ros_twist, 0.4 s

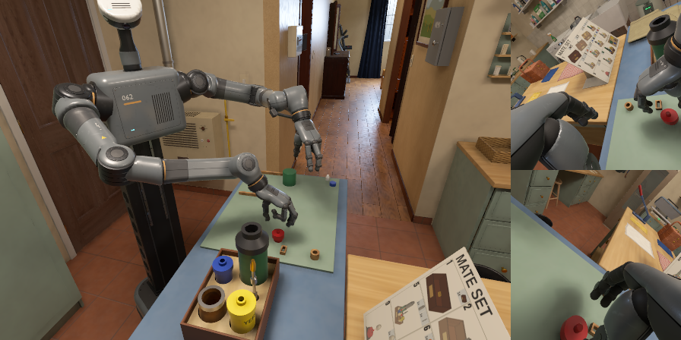R 603 160 98, 0 0 -100, 87 50 0, 56, tips 17 11 124, 27 83 125, 6 83 124, -13 40 67. L 578 319 248, 0 0 -100, -94 35 0, 96, tips 16 13 122, 29 -104 124, 6 -107 125, -13 -40 66. Base. Camera 1105 -380 663, -66 59 -46, 68 73 -4

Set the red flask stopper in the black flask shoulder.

right_twist: {linear: {x: -0.001, y: 0.003, z: -0.014}, angular: {x: 0.01, y: 0.00, z: 0.00}}
right_gripper: {position: 0.056}
right_thumb: {thumb_x: 0.000, thumb_y: 0.000, thumb_z: 0.000}
right_index: {index_x: 0.000, index_y: 0.000, index_z: 0.000}
right_middle: {middle_x: 0.000, middle_y: 0.000, middle_z: 0.000}
right_ring: {ring_x: 0.000, ring_y: 0.000, ring_z: 0.000}
left_twist: {linear: {x: -0.002, y: 0.004, z: -0.008}, angular: {x: 0.00, y: -0.01, z: 0.00}}
left_gripper: {position: 0.096}
left_thumb: {thumb_x: 0.000, thumb_y: 0.000, thumb_z: 0.000}
left_index: {index_x: 0.000, index_y: 0.000, index_z: 0.000}
left_middle: {middle_x: 0.000, middle_y: 0.000, middle_z: 0.000}
left_ring: {ring_x: 0.000, ring_y: 0.000, ring_z: 0.000}
cmd_vel: {linear: {x: 0.000, y: 0.000}, angular: {z: 0.000}}
